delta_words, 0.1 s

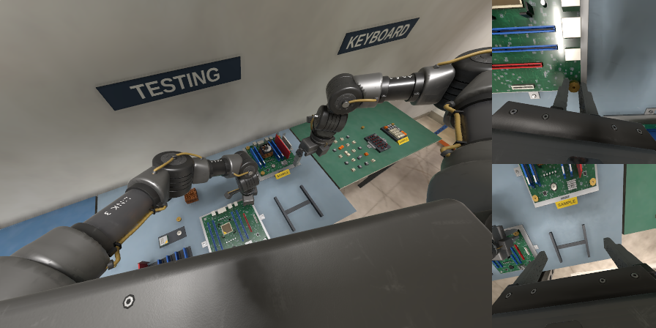R 251 545 382, 0 100 1, 91 0 41, 108. L 4 770 292, 0 100 0, -15 0 99, 19. Base. Camera 813, 0 84 55, 100 0 0

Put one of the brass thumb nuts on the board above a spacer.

R right 0 L right 0 tipnear 1 cw 23 close 19 B500500500
